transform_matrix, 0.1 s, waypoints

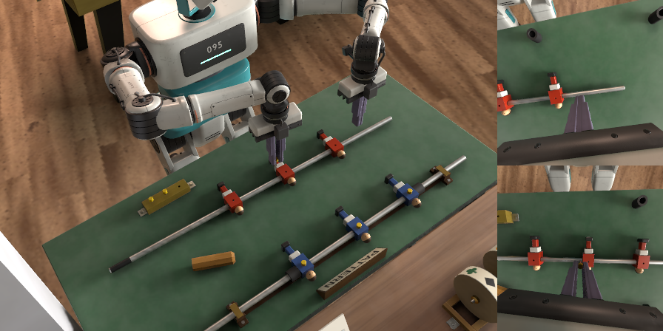R 438 -3 100, -1 -1 -100, 14 99 -1, 11. L 452 273 86, 1 0 -100, 2 100 0, 0. Base. Camera 1186 -495 1172, -56 30 -77, 55 84 -7
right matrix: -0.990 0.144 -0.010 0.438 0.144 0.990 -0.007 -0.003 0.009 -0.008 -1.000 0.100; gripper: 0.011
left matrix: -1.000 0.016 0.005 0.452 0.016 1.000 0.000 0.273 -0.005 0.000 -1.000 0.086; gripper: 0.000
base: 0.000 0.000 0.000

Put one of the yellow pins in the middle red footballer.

right matrix: -0.999 0.039 0.004 0.446 0.039 0.999 -0.001 0.018 -0.004 -0.001 -1.000 0.092; gripper: 0.000
left matrix: -1.000 0.013 0.002 0.452 0.013 1.000 -0.002 0.273 -0.002 -0.002 -1.000 0.086
